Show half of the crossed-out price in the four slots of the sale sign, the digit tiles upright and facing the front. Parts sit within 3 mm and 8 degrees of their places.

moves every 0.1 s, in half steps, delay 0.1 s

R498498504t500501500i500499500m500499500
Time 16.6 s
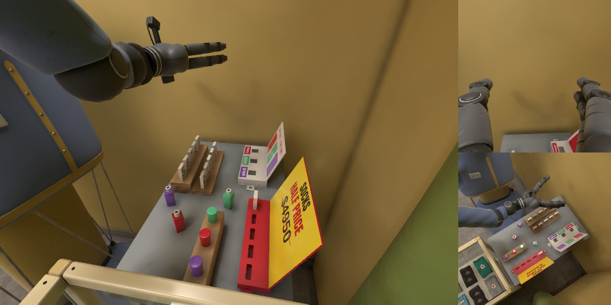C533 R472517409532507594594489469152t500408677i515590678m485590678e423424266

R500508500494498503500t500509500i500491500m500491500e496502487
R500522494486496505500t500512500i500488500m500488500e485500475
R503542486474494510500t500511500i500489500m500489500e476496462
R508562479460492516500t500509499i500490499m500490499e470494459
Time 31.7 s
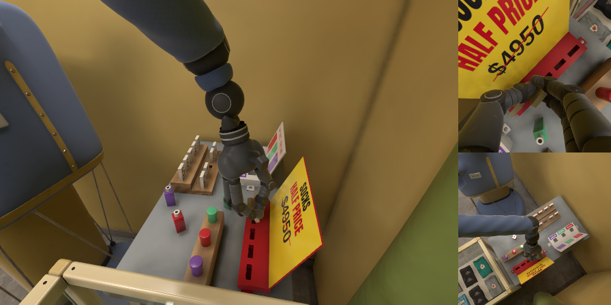C533 R513591332525594479415512449000t500491675i515501674m485512678e444443279

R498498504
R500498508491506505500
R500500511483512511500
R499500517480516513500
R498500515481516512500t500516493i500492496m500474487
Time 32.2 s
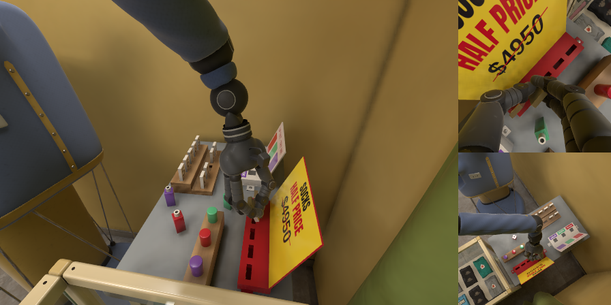C533 R513591333519594471411503454000t500491675i515501674m485512678e447444291

R498502510487510507500
R498506504
R497506500
R497506500
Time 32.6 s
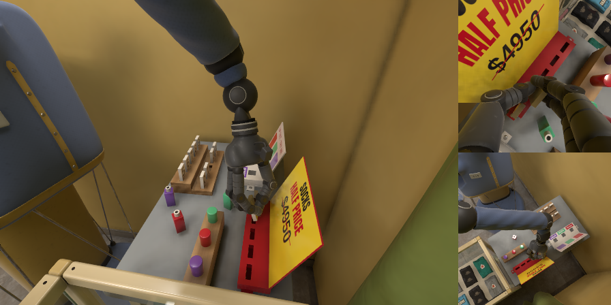C533 R513592335513592463409496459000t500491675i515501674m485512678e449446298

R498504504
R500504506
R500504503500498503500
R500504500503498506500e504506499
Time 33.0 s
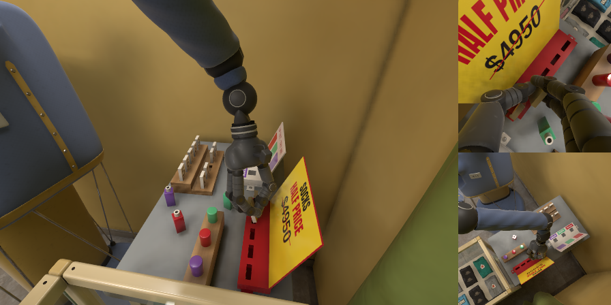C533 R513594335513592463409496459000t500491675i515501674m485512678e450447299

R504504499505498509500
R507504499508498512500
R506508497511496515500
R507512496509496516500
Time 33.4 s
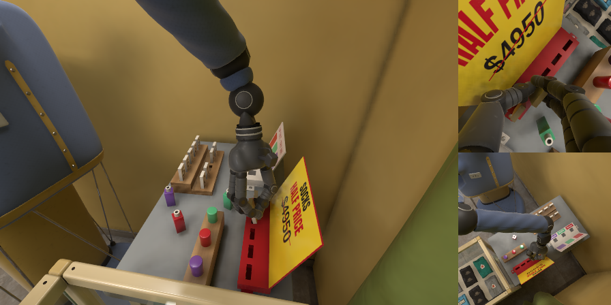C533 R513594335507594466410492458000t500491675i515502674m485512678e451448297

R507514499508498514500
R498498504497500497500t500515493i500491495m500473486
Rt500521488m500480491
hold
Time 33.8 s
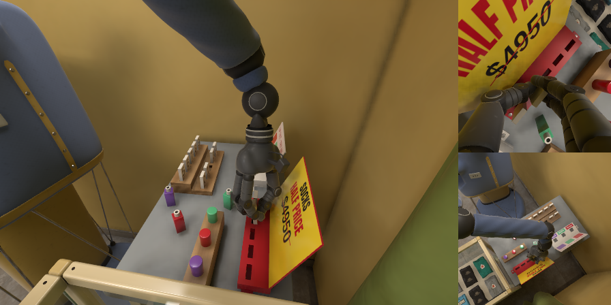C533 R514594334503595470411489456000t500491675i515501674m485512678e451449294

hold
hold
hold
R499500501
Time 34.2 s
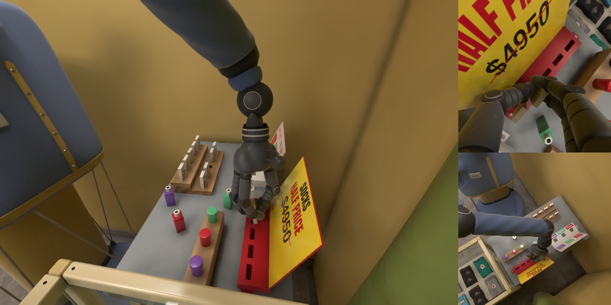C533 R514594334503595469411489456000t500492675i515502674m485513678e451449294

R497504500499502499500
R497508500
R500510500503500503500
R503514497507498510500t500519490m500478491
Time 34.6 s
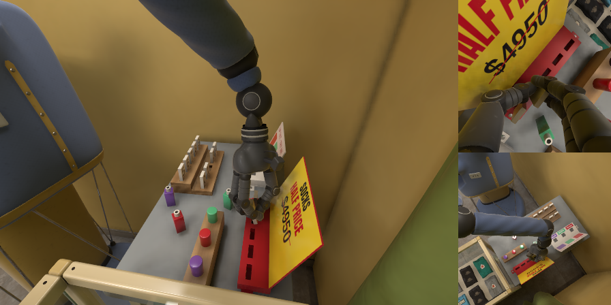C533 R514595334503595470411489456000t500493674i515502674m485514678e451449294

R504516496507498513500
R501498501500500500500
R496498501497500497500
hold
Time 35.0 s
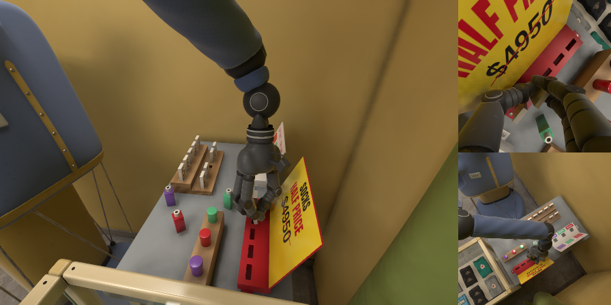C533 R514595334500596472411487455000t500493674i515502674m485514678e452450292

hold
R499500501
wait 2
R497498500503500503500
R497494500504502502500
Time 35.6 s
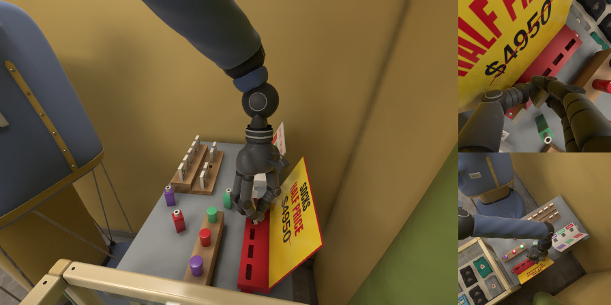C533 R514595334499596473412487455000t500493674i515502674m485514678e451450291

R497492500507502499500
R499490501507500499500
R499492501507500499500
R497494503507502499500
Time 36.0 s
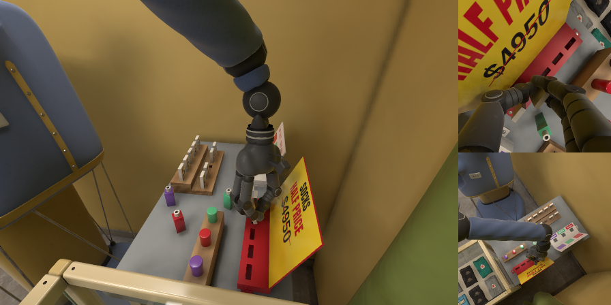C533 R514594334499597477411488455000t500493674i515502674m485514679e450450287

R496496501507502499500
R496496501507500499500
R496496501507500499500
R497496503507502499500
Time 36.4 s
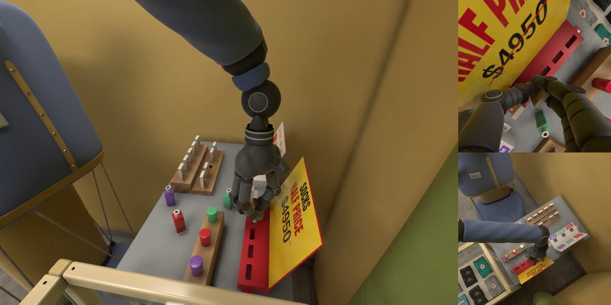C533 R513593334500598482411492455000t500493674i515502674m485514679e449450281

R497496503507502499500
R496498501506500497500
R497498500504500499500
hold
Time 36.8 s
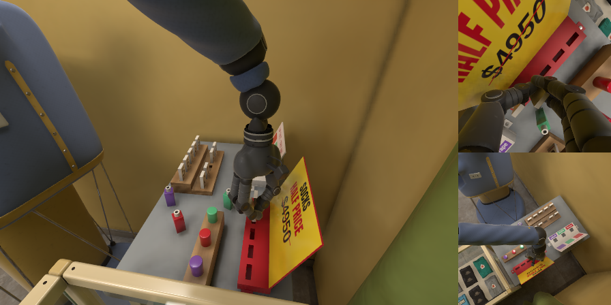C533 R513593334501599487410495456000t500493674i515502674m485514679e447451275

hold
R498498504
R498500504504500499500
R497502506514500498500
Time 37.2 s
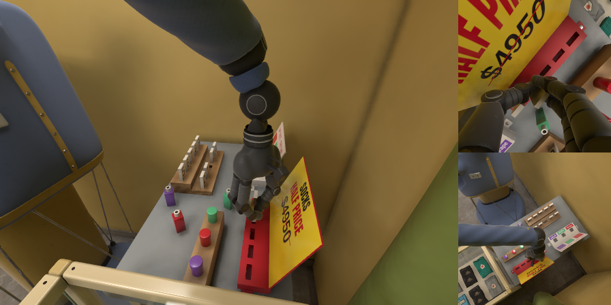C533 R513593334501599488410496456000t500493674i515502674m485514679e447451274

R497504503514498498500
R497506500
R497504503
R496500501
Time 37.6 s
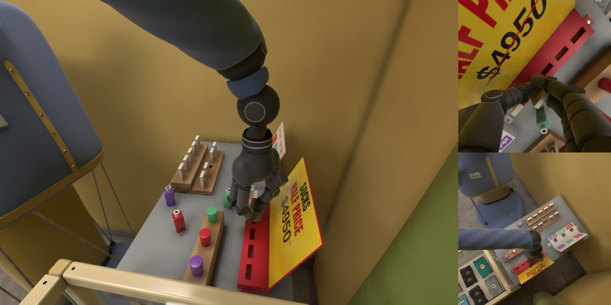C533 R513595334502600496411500455000t500493674i515502674m485514679e446453268

R494498500
R494498500497502500500
R496500501493502501500
R498500504489504502500
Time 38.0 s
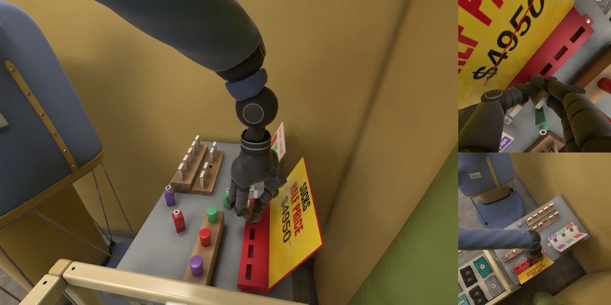C533 R512595334502600495411500455000t500493674i515502674m485514679e446453268

R500502508487504504500
R501504510487504507500
R501504507488502505500
hold
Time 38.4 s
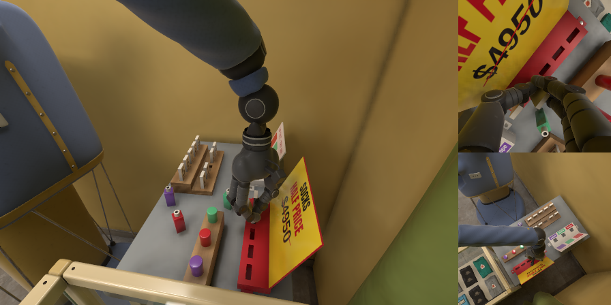C533 R512595334499599487409494458000t500493674i515502674m485514679e449453276

R499498501504500499500
hold
R497500500
hold
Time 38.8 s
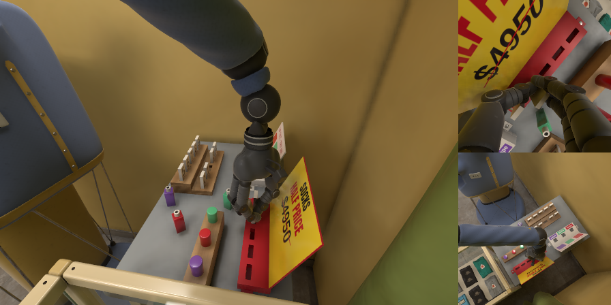C533 R512595334499599487409494458000t500493674i515502674m485514679e449453277

hold
hold
R497500503500500503500
R499500501501502510500
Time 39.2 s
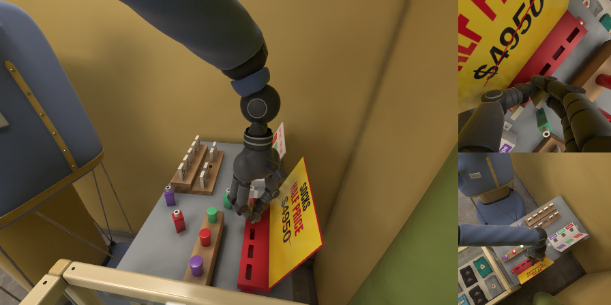C533 R512595334499599487409493458000t500493674i515502674m485514679e449453277

R500500503501502513500
R498502504500502508500t500519490m500476489
R498502504497502503500
R500502503496500498500
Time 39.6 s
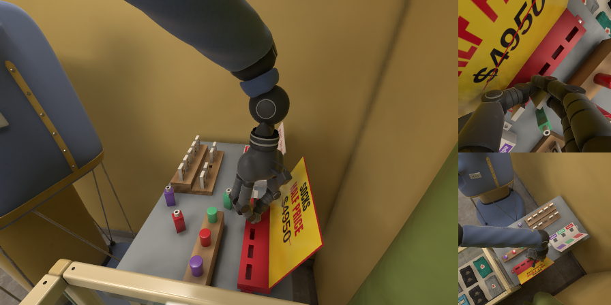C533 R512596334493599487409488460000t500493674i515502674m485514679e451455278

R500502503497500497500
R500502503497500494500
R503502503
R501500501500500497500
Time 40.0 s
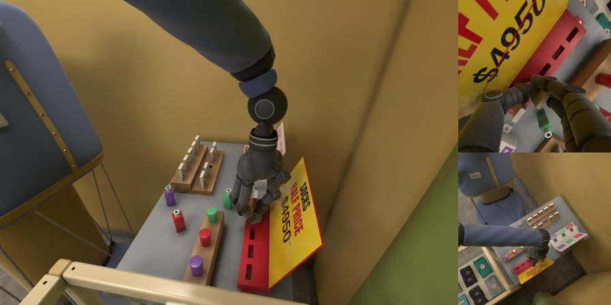C533 R513596334495599485409489460000t500493674i515502674m485514679e451454280

R500500503
R500500503
hold
R500500503499500499500
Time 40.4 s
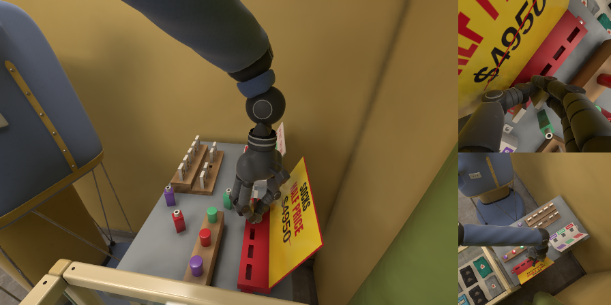C533 R513596334496599485409490460000t500494674i515502674m485514679e451454279

R503500503499500496500
R503502503497502494500
R503502503497502494500
R503504503499500493500
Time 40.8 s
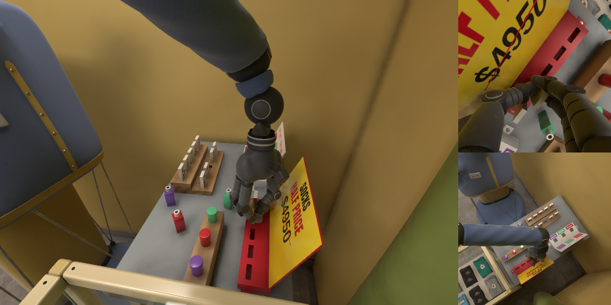C533 R513597335498599484408492461000t500493674i515502674m485514679e451454280

R504506502
R504506502499500496500
R503506503499500496500
hold
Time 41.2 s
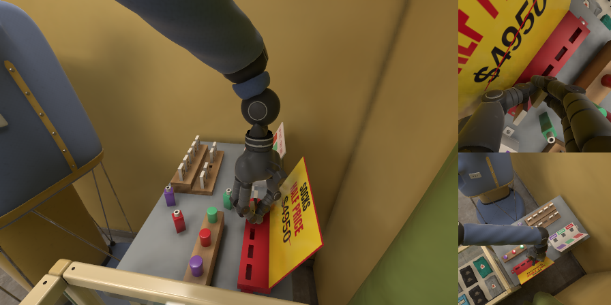C533 R514598334501599483408494460000t500493674i515502674m485514679e451455280

R501500501
hold
R500498503500500500500
hold
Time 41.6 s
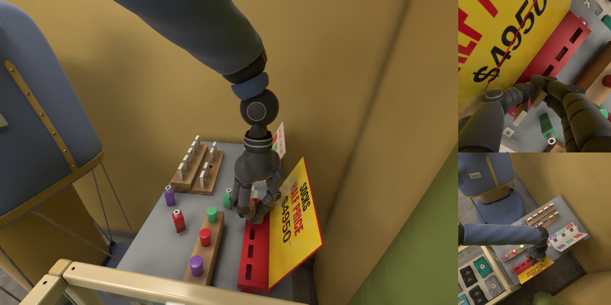C533 R514598334501599483408494460000t500493675i515502674m485514679e451454280

hold
hold
R499498501500500500500
hold
hold
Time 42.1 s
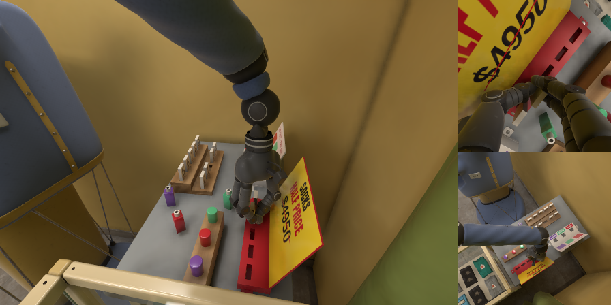C533 R514598334500599484409493460000t500492675i515502674m485514679e451454279

Rt500519489i500492495
Rt500515492i500493497m500481492
Rt500505497i500498499m500492497
Rt500498500i500502500m500501500
Rt500496500i500504500m500502500
Rt500495500i500506500m500503500
R498498504t500495500i500507501m500504500
Rt500492501i500512503m500505500
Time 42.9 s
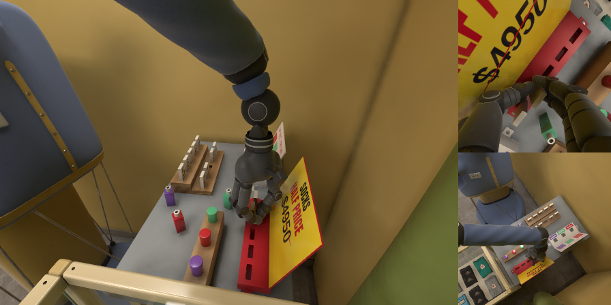C533 R514598334500599484408494460001t500488675i515506674m485517679e451454279

Rt500492501i500514504m500504499
Rt500494501i500515504m500500499
Rt500497501i500508503
Ri500502501
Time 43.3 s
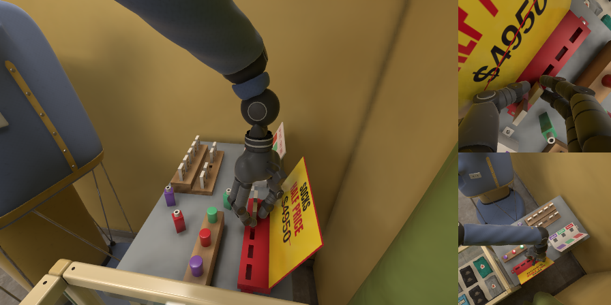C533 R514598335500599484408494460017t500480676i515520678m485520678e451454279

Ri500498500
hold
Ri500498500
hold
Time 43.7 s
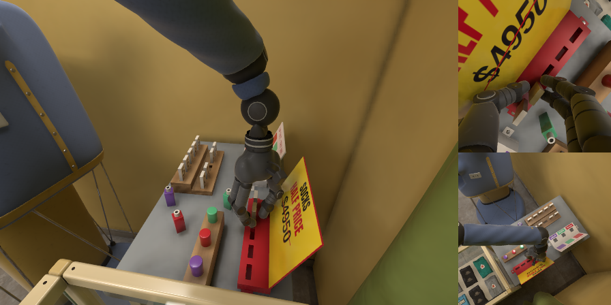C533 R514598335500599484408494460017t500480676i515520678m485519678e451454279

hold
hold
hold
hold
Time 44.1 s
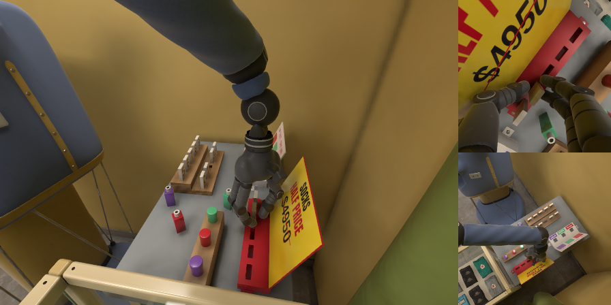C533 R514598335500599484408494460017t500480676i515519678m485519678e451454279

hold
hold
hold
hold
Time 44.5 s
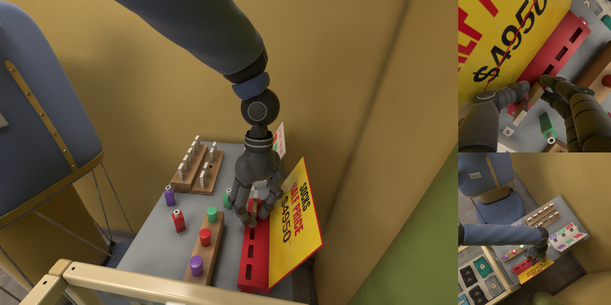C533 R514598335500599484408494460017t500480676i515519678m485519678e451454279

hold
hold
hold
hold
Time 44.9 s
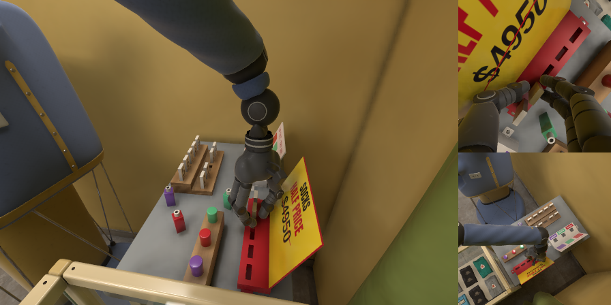C533 R514598335500599484408494460017t500480676i515519678m485519678e451454279

hold
hold
hold
R501482501500500497500
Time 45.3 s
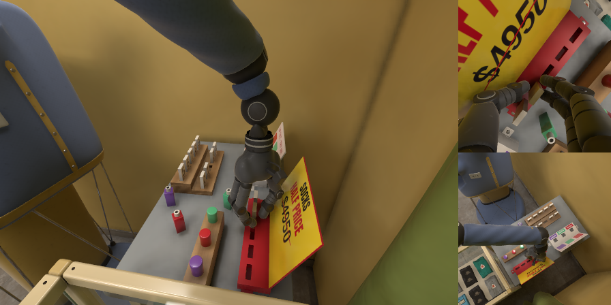C533 R514598335500599484408494460017t500480676i515519678m485519678e451454279

R501464501499500496500
R498448504
R494440511500494500500
R491438522501482499500
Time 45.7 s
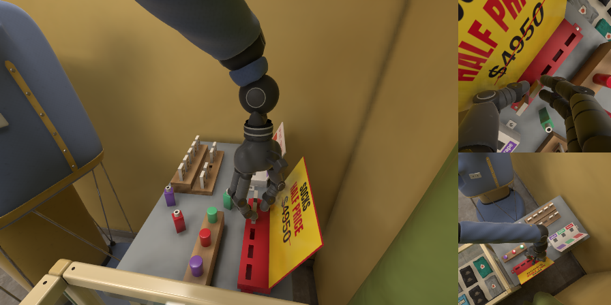C533 R514588335503599484409496459017t500480676i515519678m485519678e447448279

R483442535503468494500
R477458546503458492500e473460503
R475472556505450490500e477466502
R475484559506446492500e483478497
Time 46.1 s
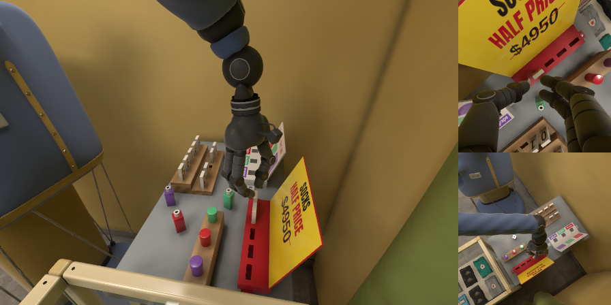C533 R510579343511599487422501437017t500480676i515519678m485519678e442441279

R474492560506442492500
R474498560506442489500
R474498563506442489500
R474496563507442490500
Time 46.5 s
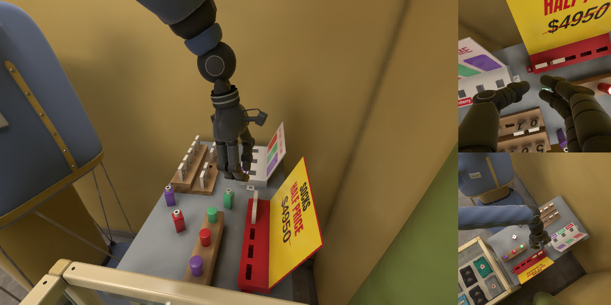C533 R505578358523597500461509408017t500480676i515519678m485519678e438436279

R474496563507440490500e495500483
R474498563507440490500e496502484
R474498563507440490500e501508483
R475498561507442490500e504512480
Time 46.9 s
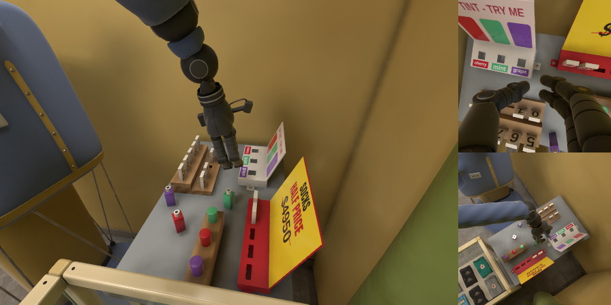C533 R499577372527595515506514401017t500480676i515519678m485519678e437435277

R475498561507442490500e505514482
R475498561507440490500
R474496563507440490500
R476496563507442490500
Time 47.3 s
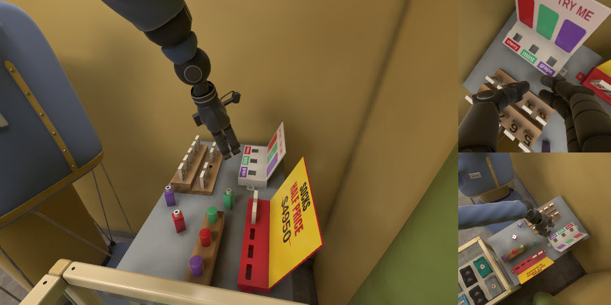C533 R494577385523592531550516415017t500480676i515519678m485519678e438437275

R476498563507440490500e514520498
R478498561507442490500e515518505
R478498561507442490500e517520509
R477500560507444490500
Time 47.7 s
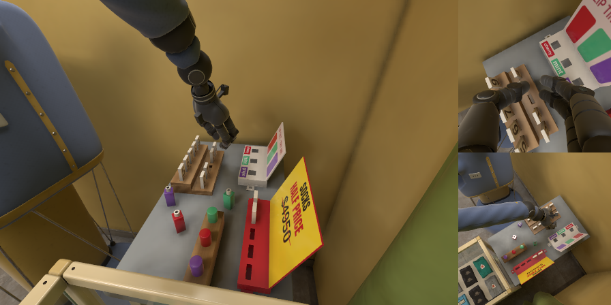C533 R489577399514589543583514446017t500480676i515519678m485519678e441440277

R478502559506444492500
R481502553506450492500
R484506548506456492500
R485514536503468494500
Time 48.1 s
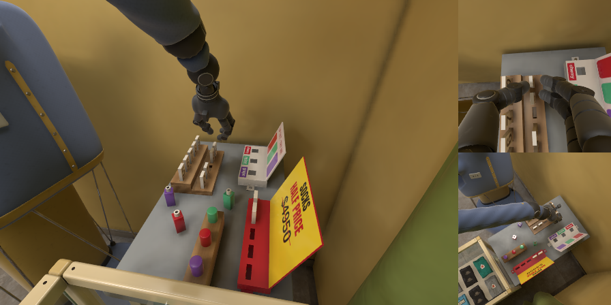C533 R485577409503587549597510477017t500480676i515519678m485519678e444443281

R492516524502480496500
R495510513501490499500
hold
hold
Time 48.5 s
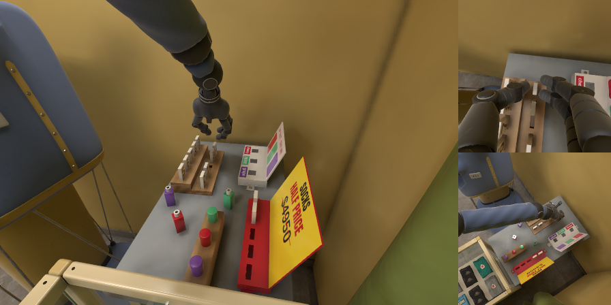C533 R484580413498586550599508491017t500480676i515519678m485519678e447445285

hold
R499512501
R496528501501500501500
R496540501e518528502
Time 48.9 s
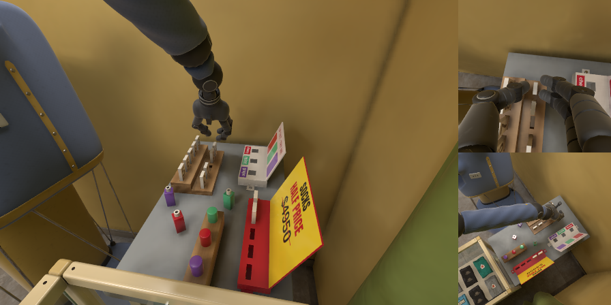C533 R483582413498586551599508491017t500480676i515519678m485519678e447446285

R496544501500500503500e520530506
R496540501e518530505
R499532501e514526503
R499526501e513522505
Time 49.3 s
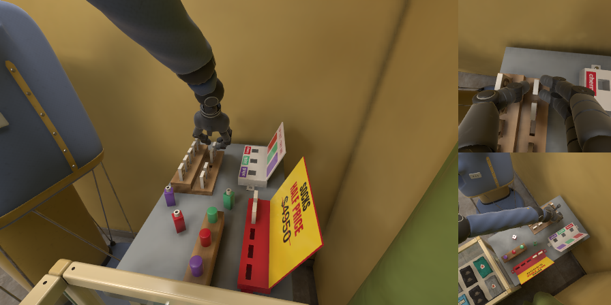C533 R483591413496586551599510491017t500480676i515519678m485519678e451452286

R499520501e510518502
Re506510500
hold
hold
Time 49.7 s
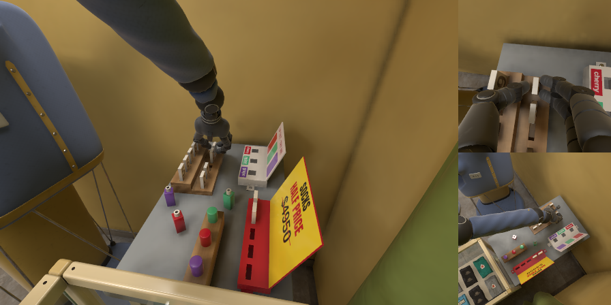C533 R483595413496586551599510491017t500480676i515519678m485519678e453455287

hold
Rt500505500i500495500m500495500
hold
Ri500494500
Rt500505500i500494500m500495500
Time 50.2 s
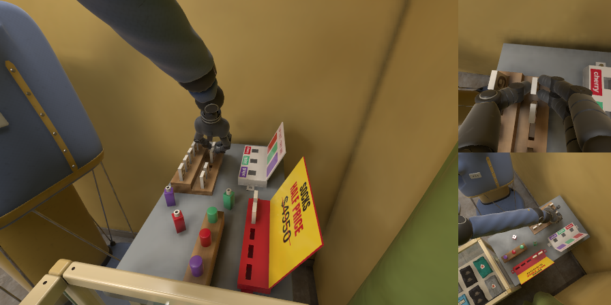C533 R483595413496586551599510491009t500484677i515515678m485515678e453455287

Rt500499500i500498500m500499500
Rt500509496i500493497m500493497
Rt500518491i500486493m500487494
Rt500526486i500481490m500481491
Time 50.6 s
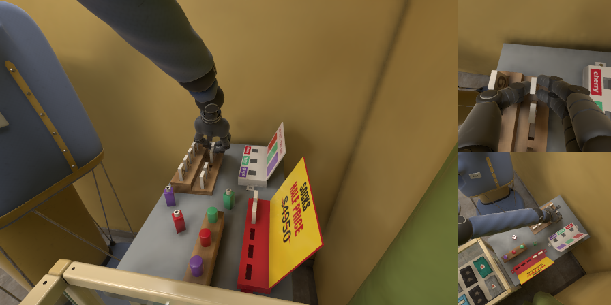C533 R483595413496586551599510491006t500484676i515513678m485514678e453455287

R498490504t500524488
R497470503
R499450499500502500500
R499436493501508501500i500481492m500481492
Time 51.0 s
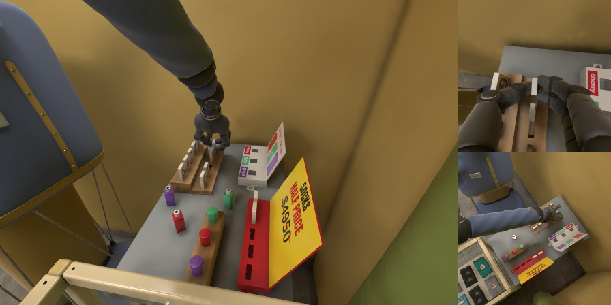C533 R483589413497586551599509490004t500487675i515513678m485514677e451451285

R502436482503520503500
R507442466503534503500e466470449
R512458454503548503500e467476444
R510474449504556504500e472488444
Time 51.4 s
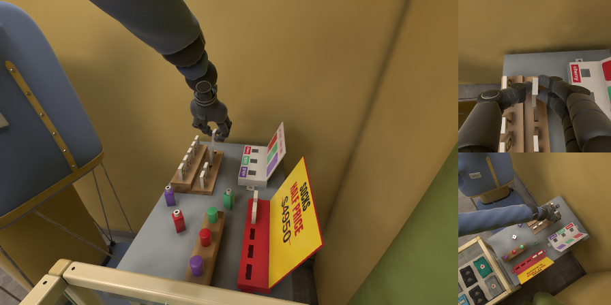C533 R484578407505585552595512471004t500487675i515513678m485514678e445446278

R512488445506560503500e478492450
R512494442506562503500e479492460
R512498442504562504500
R512498445504562504500
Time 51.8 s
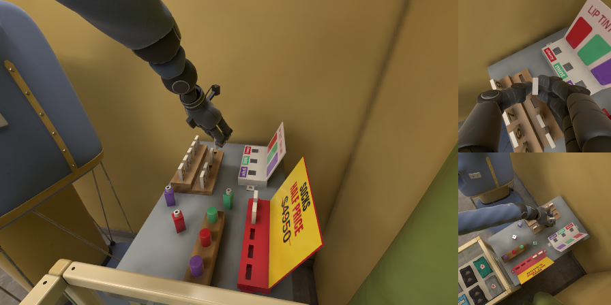C533 R488576394526583549572516433004t500487675i515513678m485514678e439442267

R513496444503564503500e484478501
R513496444503564503500i500480491m500480491e487472518
R513496447503564503500e489470526
R515498445503564503500e493470537
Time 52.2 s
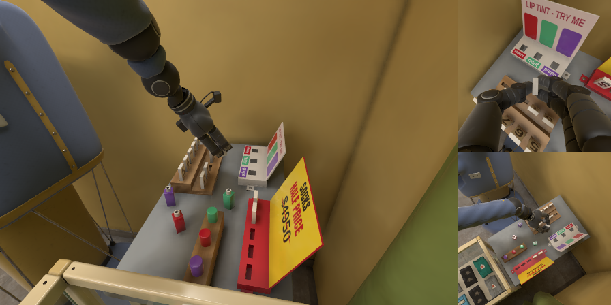C533 R492575379546583532527522406004t500487675i515513678m485514678e435437268

R515498445504564504500e493470545
R515496445504564504500
R516496447501564504500
R518496445501564504500
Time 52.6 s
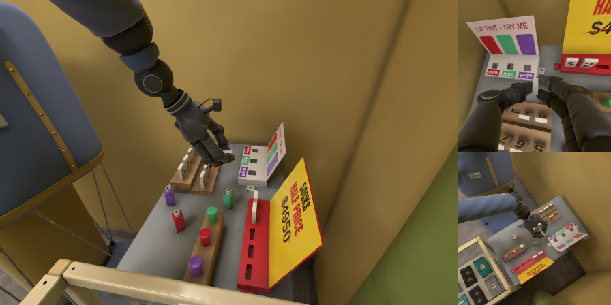C533 R495575368553583515486526404004t500487675i515513678m485514678e434432274

R518496445503566503500e504482557
R518496445503566503500t500521490i500479490e504484554
R516496447503564506500e507494546
R519496444503564506500e510500537
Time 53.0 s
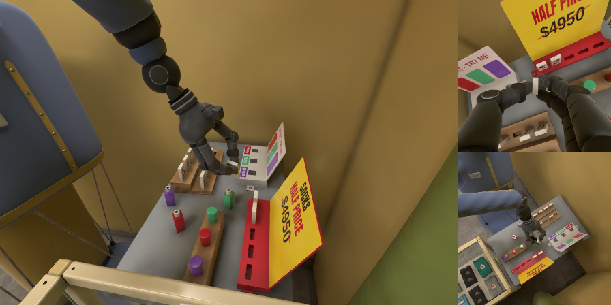C533 R499574355552585492442528423004t500487675i515513678m485514678e434428284

R518496443501566504500e513506532
R519496444501566504500e516512523
R519498447504564504500e518516516
R519500447504562504500
